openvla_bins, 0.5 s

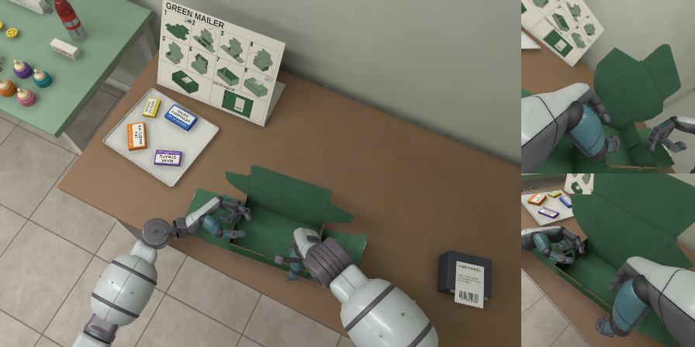R 84 239 1129, -25 63 74, 14 -73 67, 43, tips 21 15 153, 21 101 154, 8 54 93. L -47 148 1222, 93 37 3, -33 85 -40, 18, tips 27 -30 151, 25 -81 150, 9 -56 79. Base. Camera 1260, 0 -40 -92

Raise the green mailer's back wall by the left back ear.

189 119 83 188 116 86 91 128 128 128 128 128 128 128 128 128 128 128 129 128 128 128 39 128 129 128 128 128 128 128 128 128 128 128 128
